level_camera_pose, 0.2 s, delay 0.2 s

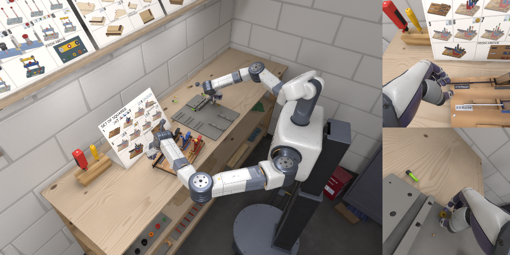R 155 1220 1513, 0 100 0, 59 0 80, 6, tips 15 31 124, 16 60 126, 7 44 69, -10 41 61, -21 40 55. L -185 1106 950, 27 91 32, 96 -24 -11, 18, tips 15 -31 124, 21 -64 125, 4 -63 125, -12 -64 122, -27 -66 110. Base. Camera 1253, 0 70 72, 100 1 0
R539805628500600500559500580006t500500500i500500500m500500500r500500500l500500500 L454776487527591532596476489018t500500500i500500500m500500500r500500500l500500500 B500500500

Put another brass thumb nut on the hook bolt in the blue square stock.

R539801628500600500560500580000t500511497i502488496m500500496r500501497l500501497 Li500499500
